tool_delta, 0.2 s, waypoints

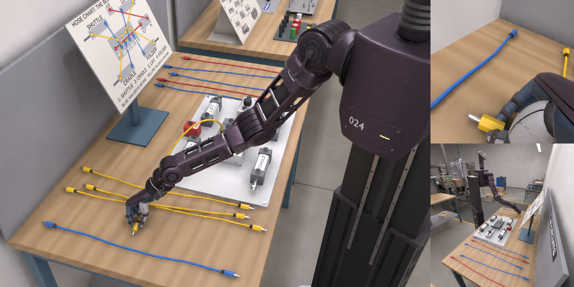R -232 967 802, -5 91 -41, -97 5 24, 1, tips 13 31 104, 13 51 105, 5 37 53, -8 35 48, -18 35 43. Base. Camera 1839, 0 64 77, 100 1 0

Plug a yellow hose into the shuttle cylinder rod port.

R501494502502499501499t504528485i506470483m500501499r500500500l500501499 B500500500
